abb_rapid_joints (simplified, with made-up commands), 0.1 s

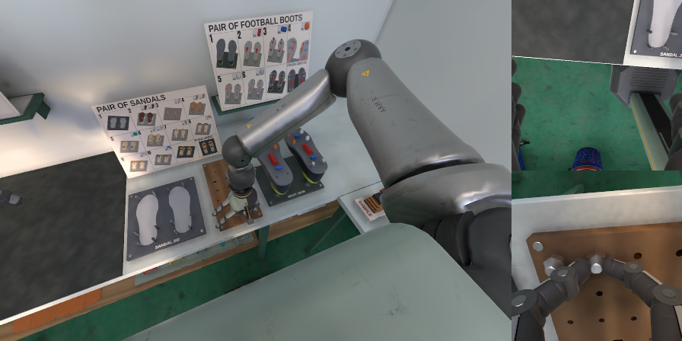R joints 98 21 -124 116 -58 -7 91, 409 -92 23, 0 1 -100, 0 100 1, 9, tips 0 -14 144, 23 101 130, 0 12 145, -23 102 130. L joints -15 133 16 109 -71 38 -142, 453 425 332, 0 0 -100, 0 -100 0, 126, tips 0 76 145, 23 -74 147, 0 -74 147, -23 -74 147. Torso joints 758. Base. Head -21 53. Camera 124 -25 658, 56 -22 -80, -36 -93 0
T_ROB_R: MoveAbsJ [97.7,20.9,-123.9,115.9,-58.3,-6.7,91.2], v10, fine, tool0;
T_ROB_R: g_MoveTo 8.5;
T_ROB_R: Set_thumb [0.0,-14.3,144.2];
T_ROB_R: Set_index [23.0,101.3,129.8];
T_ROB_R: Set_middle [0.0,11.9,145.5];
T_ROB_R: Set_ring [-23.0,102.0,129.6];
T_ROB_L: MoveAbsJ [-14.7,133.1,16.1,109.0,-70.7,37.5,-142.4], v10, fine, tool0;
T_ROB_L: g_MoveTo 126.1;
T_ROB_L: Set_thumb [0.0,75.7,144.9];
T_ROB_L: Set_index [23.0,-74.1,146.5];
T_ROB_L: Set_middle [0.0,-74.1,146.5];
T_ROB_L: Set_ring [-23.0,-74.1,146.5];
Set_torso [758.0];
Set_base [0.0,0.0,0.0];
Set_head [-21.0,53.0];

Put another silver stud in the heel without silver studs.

T_ROB_R: MoveAbsJ [97.8,20.9,-123.8,115.9,-58.3,-6.6,91.2], v10, fine, tool0;
T_ROB_R: g_MoveTo 0.0;
T_ROB_R: Set_thumb [0.0,4.0,135.4];
T_ROB_R: Set_index [23.0,95.4,134.8];
T_ROB_R: Set_middle [0.0,-14.3,131.5];
T_ROB_R: Set_ring [-23.0,96.7,133.9];
Set_base [0.0,0.1,0.0];
